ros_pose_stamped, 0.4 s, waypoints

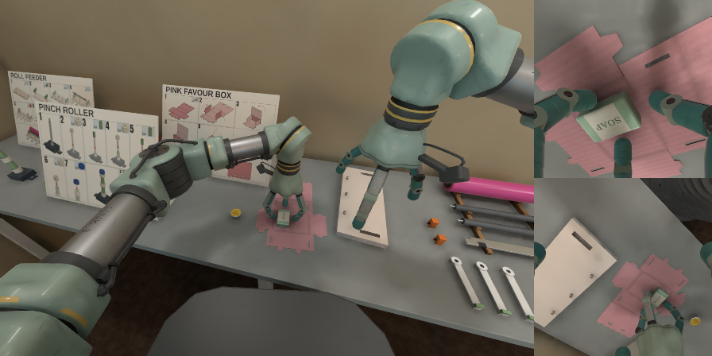R 398 -182 221, 0 0 -100, 0 100 0, 142, tips 0 -82 147, 71 41 147, -71 41 147. L 503 -29 24, -11 1 -99, 99 -8 -11, 54, tips 0 35 146, 31 -18 146, -30 -18 147. Base. Head 3 42. Camera 110 3 513, 74 4 -67, 5 -100 0
right_pose: {position: {x: 0.3980, y: -0.1823, z: 0.2211}, orientation: {x: 0.000, y: -1.000, z: -0.001, w: 0.001}}
right_gripper: {position: 0.1421}
right_thumb: {thumb_x: 0.0000, thumb_y: -0.0818, thumb_z: 0.1467}
right_index: {index_x: 0.0707, index_y: 0.0408, index_z: 0.1467}
right_middle: {middle_x: -0.0707, middle_y: 0.0408, middle_z: 0.1467}
left_pose: {position: {x: 0.5031, y: -0.0286, z: 0.0235}, orientation: {x: -0.734, y: -0.676, z: 0.038, w: 0.042}}
left_gripper: {position: 0.0544}
left_thumb: {thumb_x: 0.0000, thumb_y: 0.0349, thumb_z: 0.1462}
left_index: {index_x: 0.0309, index_y: -0.0177, index_z: 0.1464}
left_middle: {middle_x: -0.0303, middle_y: -0.0176, middle_z: 0.1466}
base: {forward: 0.0000, left: 0.0000, turn_left: 0.000}
head: {pan: 0.051, tilt: 0.734}

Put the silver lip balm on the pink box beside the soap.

right_pose: {position: {x: 0.3979, y: -0.1825, z: 0.2212}, orientation: {x: 0.000, y: -1.000, z: -0.001, w: 0.001}}
right_index: {index_x: 0.0707, index_y: 0.0408, index_z: 0.1468}
left_pose: {position: {x: 0.5053, y: 0.0090, z: 0.0830}, orientation: {x: -0.735, y: -0.677, z: 0.029, w: 0.032}}
left_gripper: {position: 0.0545}
left_thumb: {thumb_x: 0.0000, thumb_y: 0.0343, thumb_z: 0.1463}
left_index: {index_x: 0.0310, index_y: -0.0179, index_z: 0.1464}
left_middle: {middle_x: -0.0304, middle_y: -0.0173, middle_z: 0.1466}
base: {forward: 0.0000, left: 0.0001, turn_left: 0.000}
